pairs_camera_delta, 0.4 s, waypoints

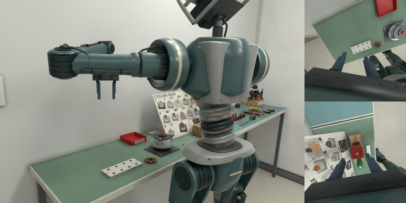R 382 -43 1477, -2 98 19, 73 15 -67, 60. L -204 -23 981, -2 98 20, 99 -1 17, 52. Base. Camera 503, 2 -98 -20

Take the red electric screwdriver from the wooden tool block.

R: position x=+1 y=+7 z=+3 rotation rx=+0.0 ry=+1.2 rz=+0.2 | L: position x=+0 y=+0 z=+0
